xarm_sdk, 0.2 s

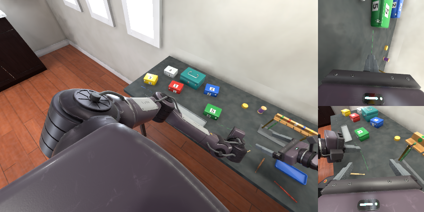R 653 -83 962, 16 80 -57, 98 -20 0, 110. L 614 48 908, 78 26 -57, 55 16 82, 0. Camera 105 55 1573, 38 46 -80, 77 -64 0
right.set_servo_cartesian([653.1, -83.2, 961.7, -179.8, -54.9, 78.2])
right.set_gripper_position(850)
left.set_servo_cartesian([613.6, 47.8, 907.8, 124.6, -1.0, 107.7])
left.set_gripper_position(0)

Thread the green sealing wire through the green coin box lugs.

right.set_servo_cartesian([653.2, -83.3, 961.6, -179.8, -54.8, 78.1])
left.set_servo_cartesian([636.4, 61.9, 901.7, 125.0, -1.5, 107.1])
left.set_gripper_position(13)
